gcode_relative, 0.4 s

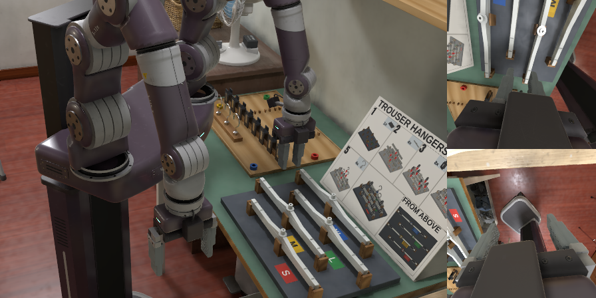R 311 -278 211, 0 0 -100, -52 -85 0, 94. L 341 202 165, 1 -1 -100, -63 -77 0, 30. Base. Camera 693 -936 931, -36 76 -53, 89 46 6

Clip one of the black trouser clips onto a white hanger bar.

T2 G91 G1 X-38.5 Y86.4 Z-21.8 A-0.4 B0.2 C-0.1 S33.4
